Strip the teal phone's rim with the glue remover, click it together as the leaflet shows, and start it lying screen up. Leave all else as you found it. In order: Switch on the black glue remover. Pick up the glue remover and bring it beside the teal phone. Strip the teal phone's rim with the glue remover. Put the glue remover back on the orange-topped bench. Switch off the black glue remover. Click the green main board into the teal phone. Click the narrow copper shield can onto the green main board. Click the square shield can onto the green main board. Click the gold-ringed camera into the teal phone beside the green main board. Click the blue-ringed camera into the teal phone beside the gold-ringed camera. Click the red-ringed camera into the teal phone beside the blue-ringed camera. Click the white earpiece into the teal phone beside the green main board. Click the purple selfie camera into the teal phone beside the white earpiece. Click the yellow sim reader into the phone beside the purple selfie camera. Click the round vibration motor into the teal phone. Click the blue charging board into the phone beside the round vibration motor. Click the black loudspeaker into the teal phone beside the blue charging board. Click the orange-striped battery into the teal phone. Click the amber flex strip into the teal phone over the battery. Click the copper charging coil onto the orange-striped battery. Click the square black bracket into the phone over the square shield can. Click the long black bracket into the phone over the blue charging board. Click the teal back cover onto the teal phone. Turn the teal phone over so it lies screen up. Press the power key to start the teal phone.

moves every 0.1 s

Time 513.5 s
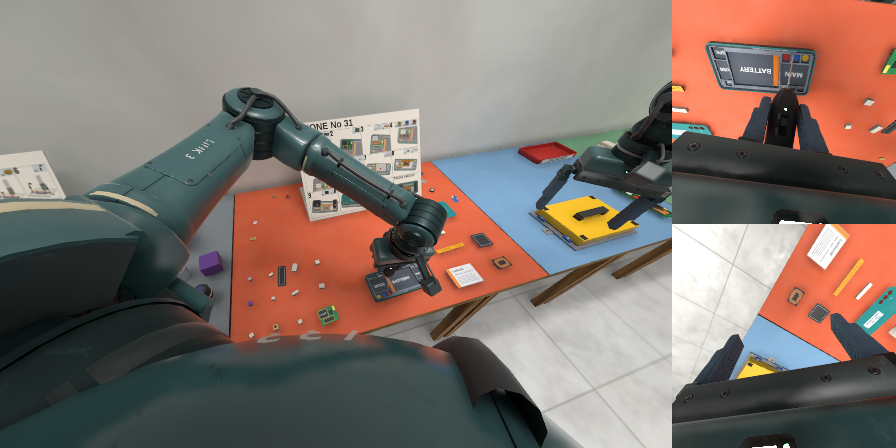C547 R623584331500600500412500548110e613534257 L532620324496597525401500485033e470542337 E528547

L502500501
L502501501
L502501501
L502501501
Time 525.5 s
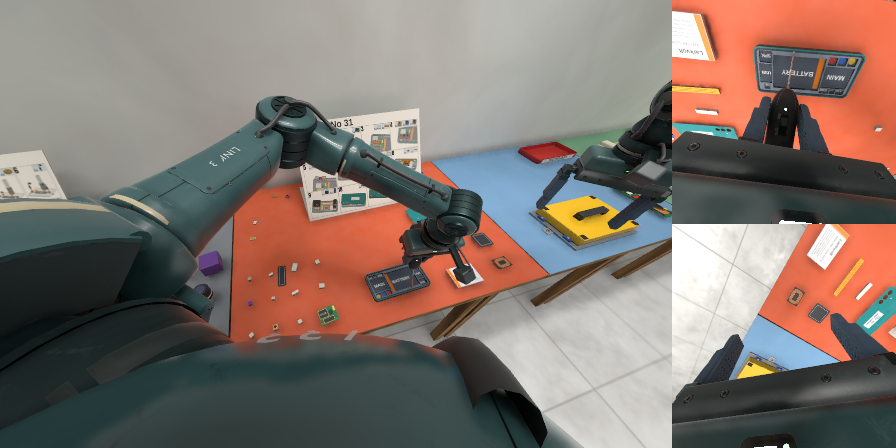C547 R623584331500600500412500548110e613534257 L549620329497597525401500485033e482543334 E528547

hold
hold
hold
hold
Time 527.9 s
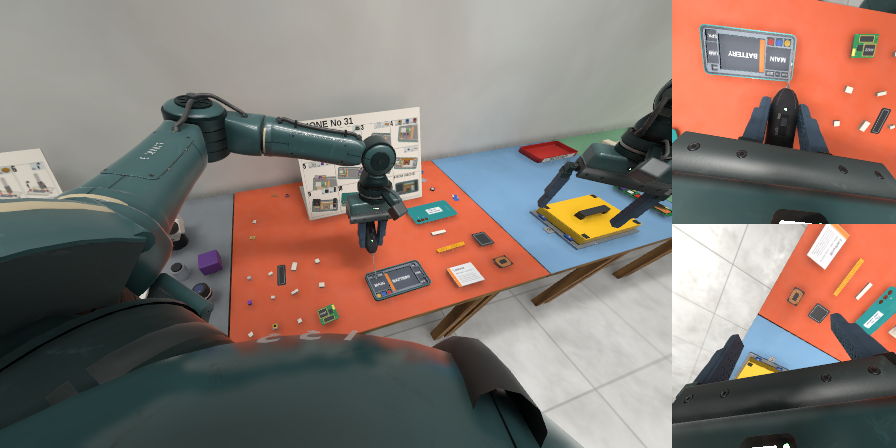C547 R624580331500600500412500548110e615531257 L521609335505597478402501481033e448541338 E528547

L468517507481498497500
L474525505481498497500
L480530503482499497500
L486532500482499496500
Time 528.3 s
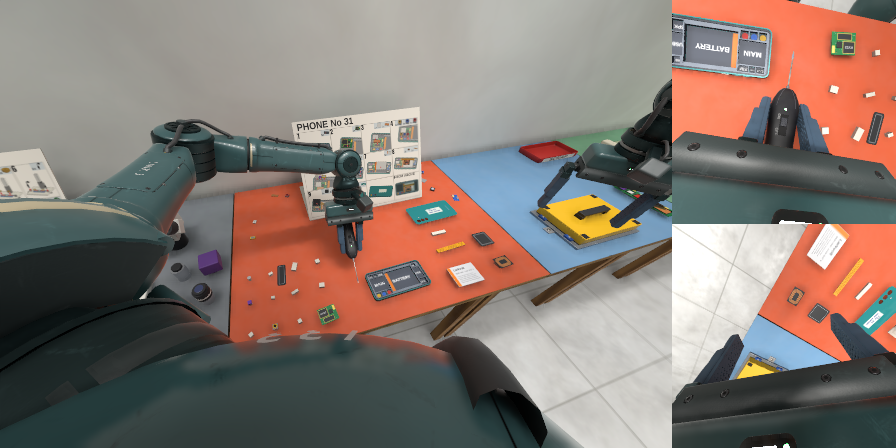C547 R624580331500600500412500548110e615531257 L511620337510587452402500479033e440550336 E528547

L491530499482498496500e507523496
L496526497482498496500
L499521497483499496500
L500516497485499497500
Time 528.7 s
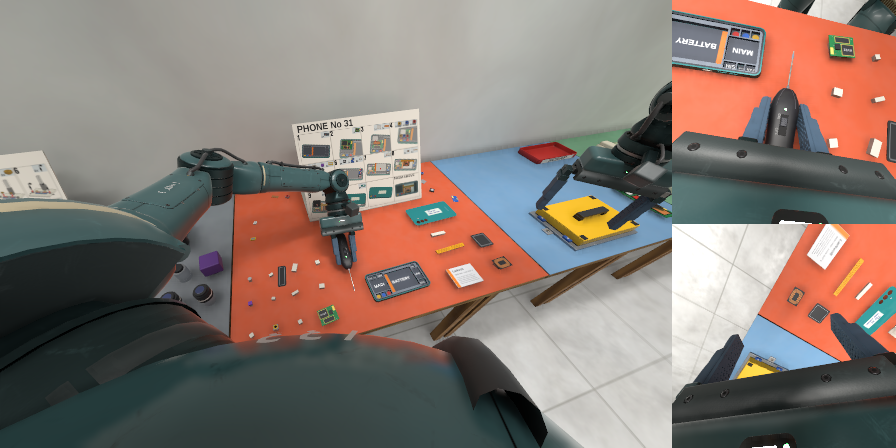C547 R623584331500600500412500548110e613535257 L509635337516571432403501477033e443565335 E528547

L501510498489499497500
L500507498494500499500
L500504499
L500503500
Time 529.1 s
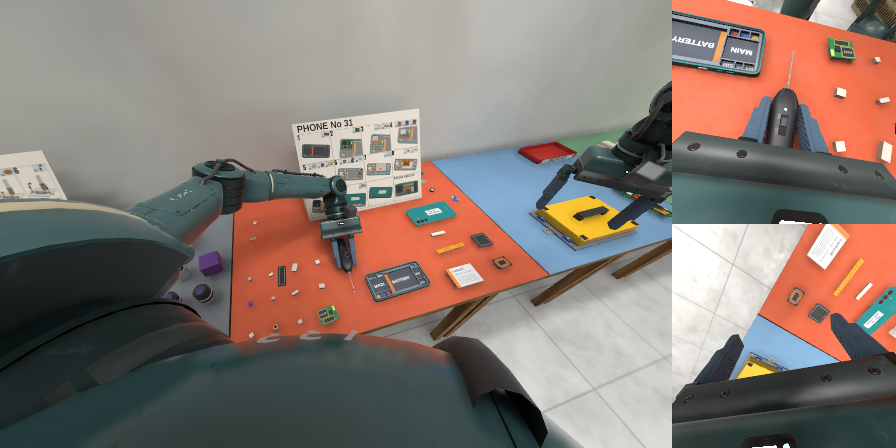C547 R623584331500600500412500548110e613534257 L509637336518565426403500477033e447569334 E528547

L500503501500500500500
L500503501
L500503500
hold
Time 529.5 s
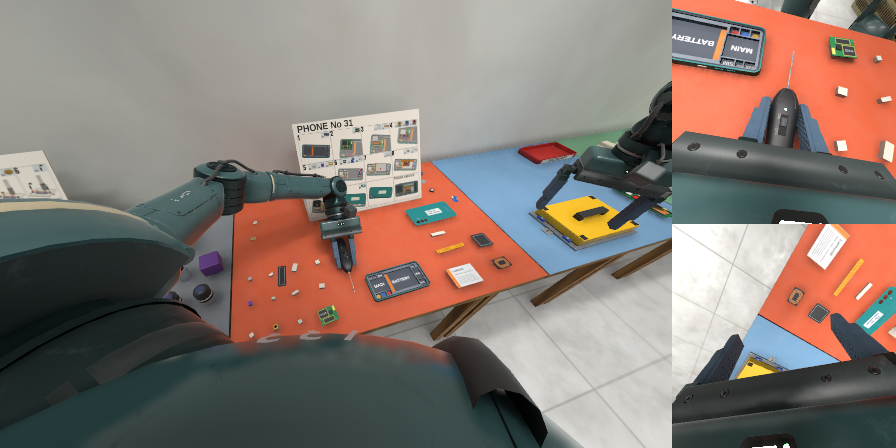C547 R623584331500600500412500548110e613534257 L509638336518565426403500477033e448570334 E528547

hold
hold
L500501500500500500515
L500498500
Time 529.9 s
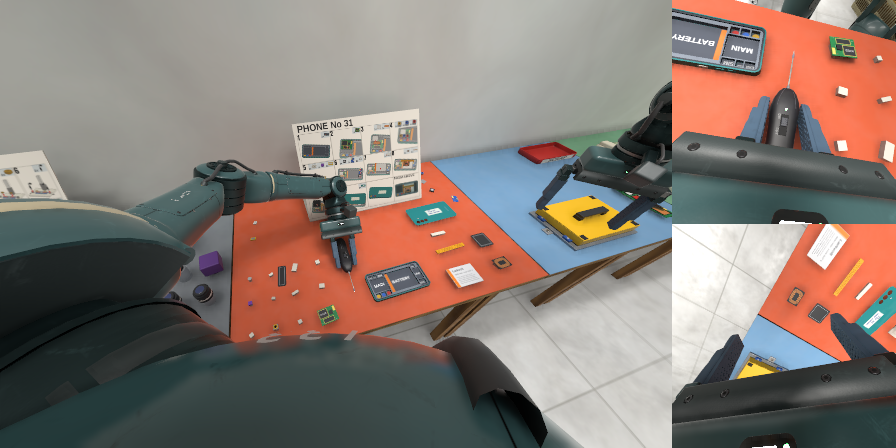C547 R623584331500600500412500548110e613534257 L509638336518565426403500477041e448570334 E528547

L500499499499500500500
L500500498500500500500
L500502499507500502500
L500501500514501503500
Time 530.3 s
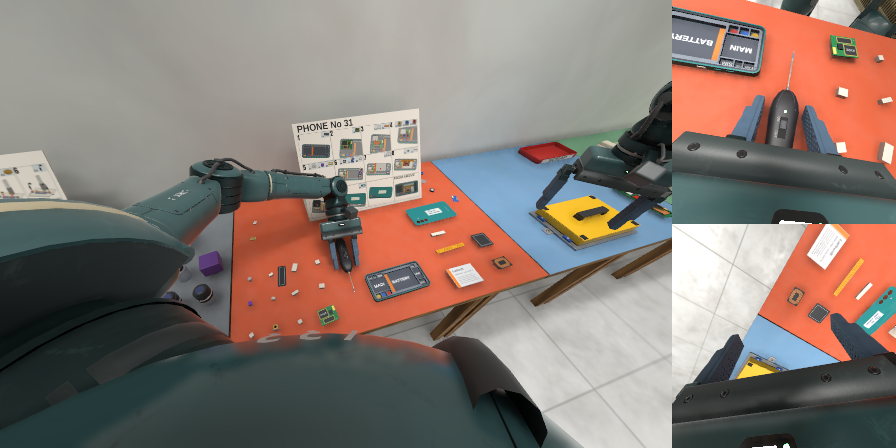C547 R623584331500600500412500548110e613534257 L509638336516570430403500477048e446569334 E528547

L500501501518500504500
L500501501519500504500
L500501501519500504500e489481504
L500501501519500504500
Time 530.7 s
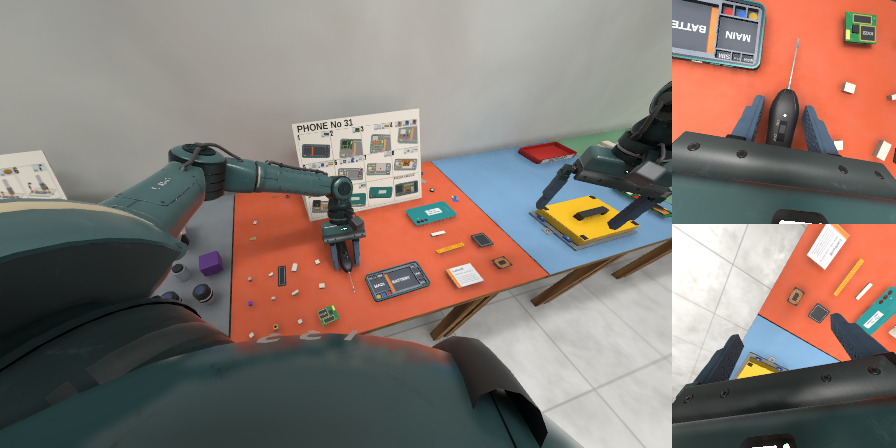C547 R623584331500600500412500548110e613534257 L509639336511587452403500477048e440562335 E528547

L500501501519500504500
L499501501518500504500
L499501501518500505500
L500501501517500504500
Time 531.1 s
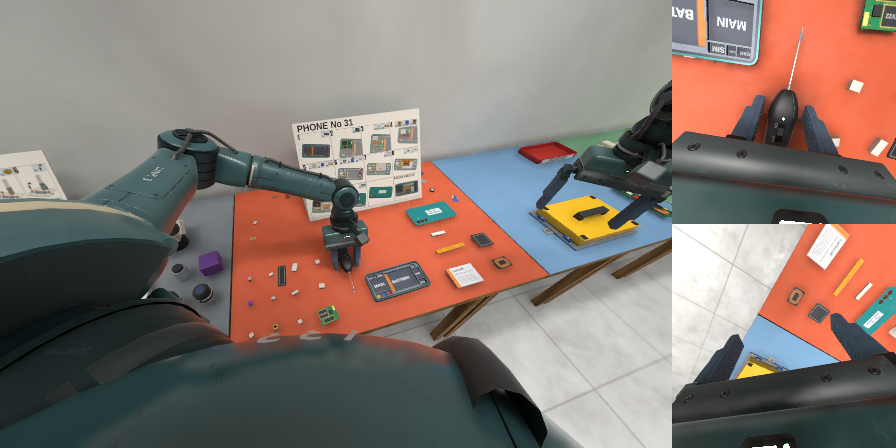C547 R623584331500600500412500548110e613534257 L509639337506597477403500477048e438556336 E528547

L501501500511500502500
hold
hold
hold
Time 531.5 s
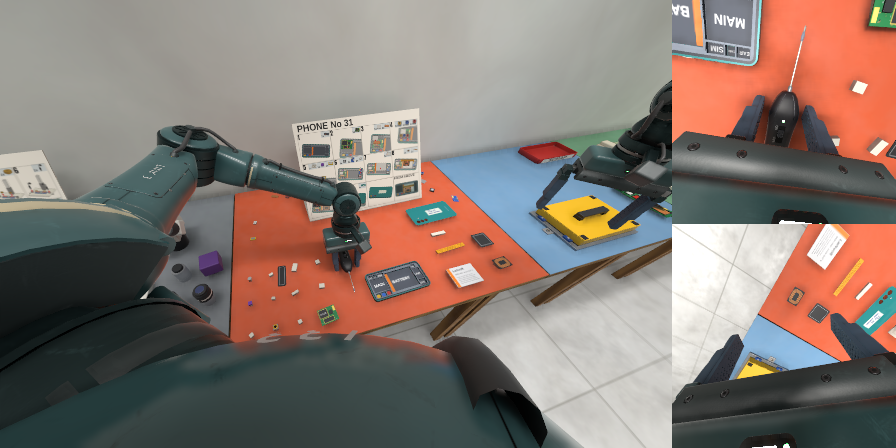C547 R623584331500600500412500548110e613534257 L509639336504598483403500477048e439555337 E528547

hold
hold
hold
hold
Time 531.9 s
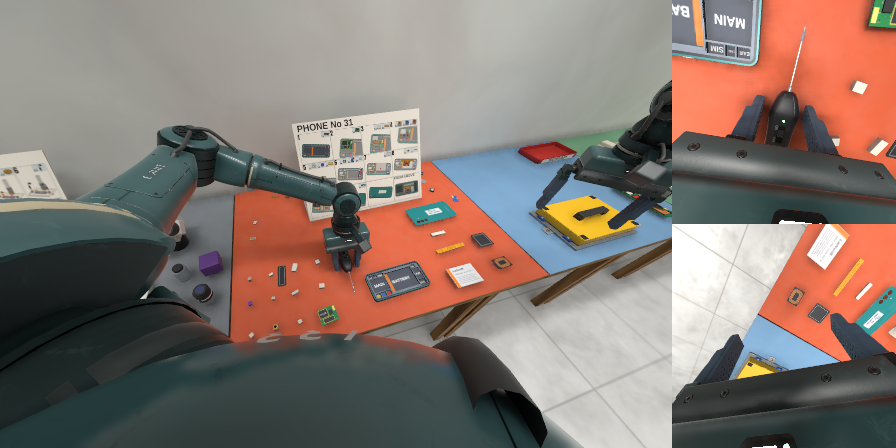C547 R623584331500600500412500548110e613534257 L509639336504598483403500477048e439555337 E528547

hold
hold
hold
hold
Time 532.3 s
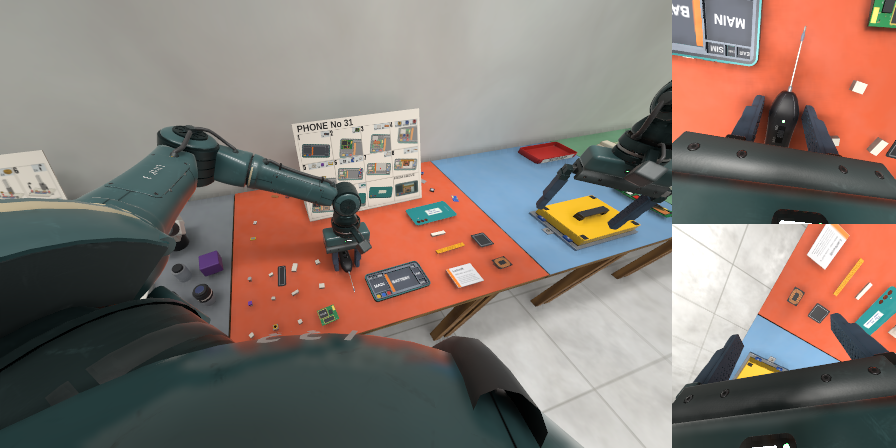C547 R623584331500600500412500548110e613534257 L509639336504598483403500477048e439555337 E528547

hold
L500499500500500500460
L500499500500500500460
L500500501500500500460
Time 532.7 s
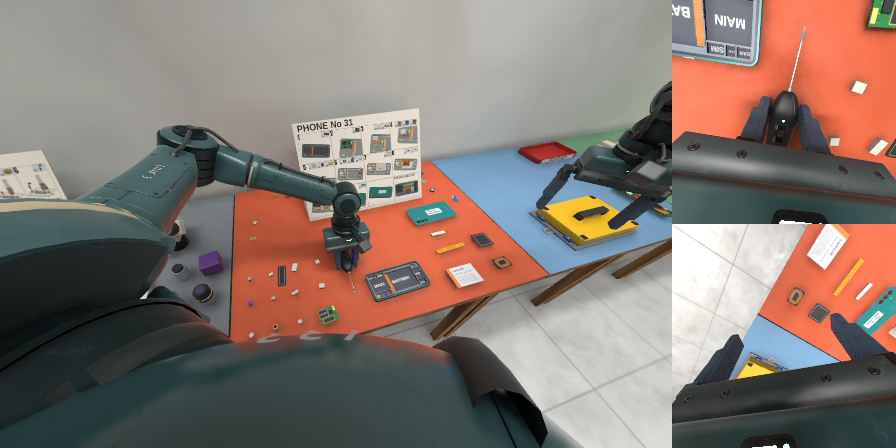C547 R623584331500600500412500548110e613534257 L509639336504598483403500477034e439555337 E528547

L500500501500500500464
L500500500
hold
hold
